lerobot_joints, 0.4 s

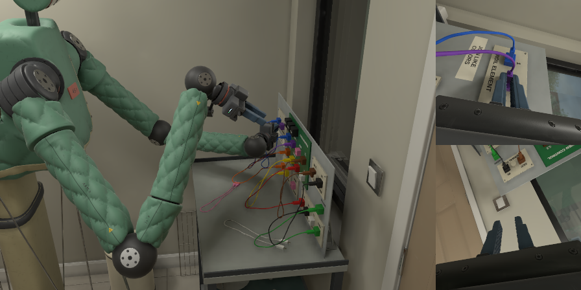R joints 33 33 -12 133 22 -101 45, 736 -299 510, 83 -4 -56, 17 97 19, 24. L joints 36 16 -46 85 -56 -97 -10, 907 221 245, 57 82 0, 0 0 100, 9. Torso joints 914. Base. Camera 501 -1434 983, 8 90 -44, 99 -10 -2
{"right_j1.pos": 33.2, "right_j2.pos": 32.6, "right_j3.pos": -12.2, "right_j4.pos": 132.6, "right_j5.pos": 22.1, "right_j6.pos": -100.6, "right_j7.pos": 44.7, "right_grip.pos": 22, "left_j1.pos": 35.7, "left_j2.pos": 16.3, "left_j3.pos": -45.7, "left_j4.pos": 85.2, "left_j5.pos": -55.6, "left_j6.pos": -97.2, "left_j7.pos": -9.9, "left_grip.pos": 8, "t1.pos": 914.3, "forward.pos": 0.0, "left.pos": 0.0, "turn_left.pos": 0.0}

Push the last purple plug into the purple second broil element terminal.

{"right_j1.pos": 33.3, "right_j2.pos": 32.5, "right_j3.pos": -12.3, "right_j4.pos": 132.4, "right_j5.pos": 22.1, "right_j6.pos": -100.5, "right_j7.pos": 44.7, "right_grip.pos": 22, "left_j1.pos": 36.4, "left_j2.pos": 15.9, "left_j3.pos": -45.5, "left_j4.pos": 83.6, "left_j5.pos": -55.1, "left_j6.pos": -96.2, "left_j7.pos": -9.6, "left_grip.pos": 0, "t1.pos": 914.2, "forward.pos": 0.1, "left.pos": -0.1, "turn_left.pos": 0.0}
